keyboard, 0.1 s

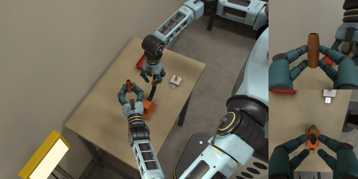R 32 918 642, 0 100 -1, 89 -1 -45, 20, tips 19 -18 131, 19 18 131, -19 17 131, -19 -17 131. L -70 857 552, -16 0 99, 99 0 16, 19, tips 18 18 130, 19 -17 130, -19 -18 130, -19 17 130. Base. Camera 1904, -5 84 54, 100 6 0

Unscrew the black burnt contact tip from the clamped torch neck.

R> a2 w4 e12 x1 L> x15
